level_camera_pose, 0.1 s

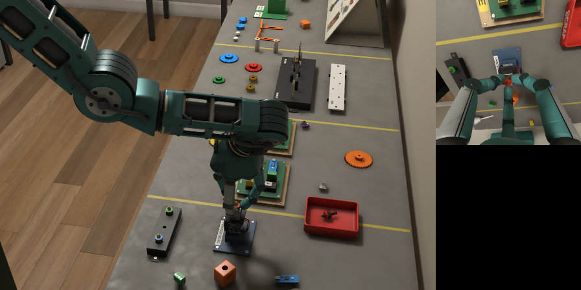R 33 745 788, 0 100 0, 66 0 -75, 15, tips 0 -15 153, 13 8 153, -14 8 153. Base. Camera 839, 0 61 80, 100 0 0
R508686447500600500566500425015t500500500i500500500m500500500 B500500500

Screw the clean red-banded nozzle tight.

R508686447500600500566500425000t500507496i489494493m509494494
